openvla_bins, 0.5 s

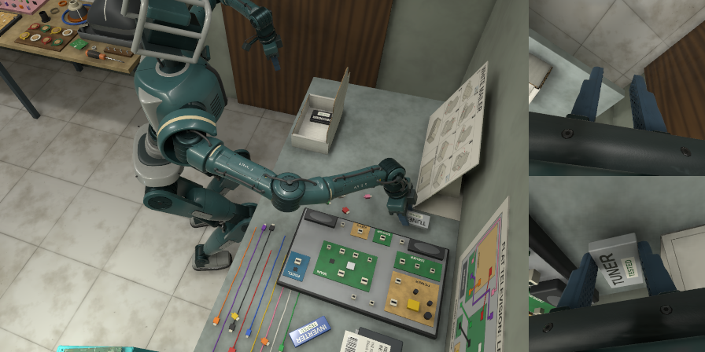R 442 121 1249, 44 64 63, 39 -77 51, 44. L 46 -433 1554, 28 53 80, -13 -81 57, 30. Base. Camera 1876, -7 -58 -81

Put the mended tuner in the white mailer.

85 77 87 128 128 128 90 128 128 128 128 128 128 69 128 128 128
